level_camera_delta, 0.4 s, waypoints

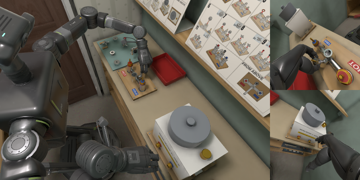R -4 597 114, 0 100 0, 99 0 17, 96, tips 15 -12 123, 21 106 124, 4 106 125, -13 107 122, -28 104 102. L 32 742 669, 0 100 0, -28 0 96, 21, tips 16 -28 124, 24 -63 125, 6 -65 125, -10 -43 56, -22 -42 51. Base. Camera 834, -2 82 57, 100 2 0

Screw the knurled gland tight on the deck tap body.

R501501499500500500500t500500500 L501500499499548500501t500501500i500499500m500499500r500500500l501501501 B500500500
